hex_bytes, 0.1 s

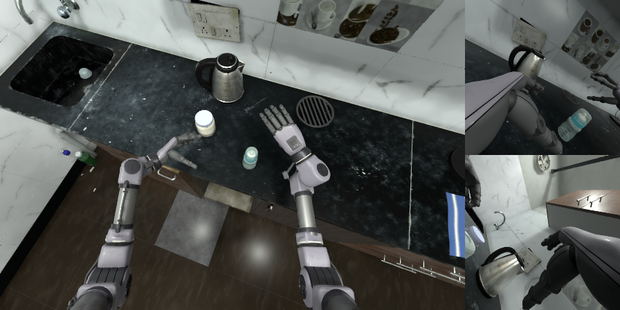R 142 631 364, -27 42 87, -56 -80 22, 96, tips 15 -12 123, 26 105 124, 5 106 125, -16 106 122, -40 102 103. L -137 698 287, 93 37 -5, -7 4 -100, 96, tips 15 12 123, 26 -105 124, 5 -106 125, -16 -106 122, -40 -102 103. Base. Camera 844, 0 93 36, 100 0 0

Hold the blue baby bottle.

8E98B37E98089037830008008008008008008008008008008008008008008008007F47E189C81685A800000800800800800800800800800800800800800800800800800800800
